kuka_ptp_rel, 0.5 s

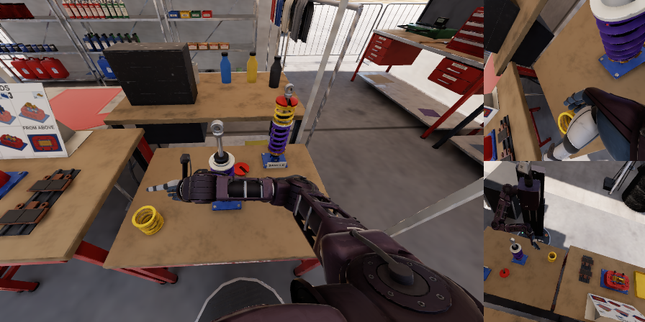R joints 49 21 -68 120 27 -71 172, 459 132 952, 29 94 -18, 50 -31 -81, 78, tips 12 -6 104, 18 85 105, 3 85 105, -11 85 103, -23 85 88. Torso joints 654. Base. Head -17 48. Camera 127 -25 1374, 64 -20 -74, -30 -96 0

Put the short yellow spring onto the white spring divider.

PTP_REL {A1 -21.48, A2 -6.68, A3 12.87, A4 -13.69, A5 2.80, A6 14.47, A7 -9.88}
